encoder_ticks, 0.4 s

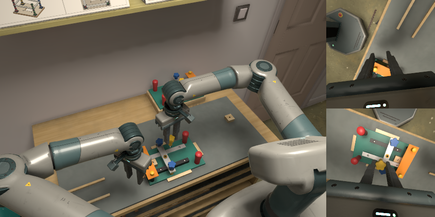R joints 95 17 -91 105 -86 89 -102, 535 2 159, -1 0 -100, -18 98 0, 32. L joints 101 46 -105 134 -89 80 -148, 443 197 124, 0 -1 -100, 82 58 0, 38. Torso joints 675. Base. Camera -33 321 1014, 62 -30 -72, -41 -91 3
3124,2243,1011,3246,1074,3062,886,32,3197,2571,857,3569,1032,2953,364,38,675,0,0,2048

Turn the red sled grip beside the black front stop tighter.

3099,2198,1001,3233,1040,3045,793,26,3197,2586,852,3571,1029,2960,359,38,675,0,0,2048
